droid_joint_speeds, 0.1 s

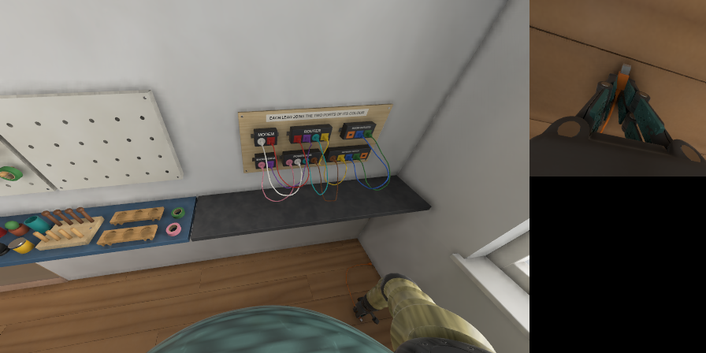R joints 32 35 36 32 19 -14 112, 350 -639 18, 0 0 -100, -2 100 0, 14. Torso joints 545. Base. Camera 134 -11 1403, 76 -10 -65, -13 -99 0

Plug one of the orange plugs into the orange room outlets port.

[0.40, 0.31, -0.11, 0.69, -0.05, 0.03, -0.10, 1.00, -0.002, 0.000, 0.000, 0.00]
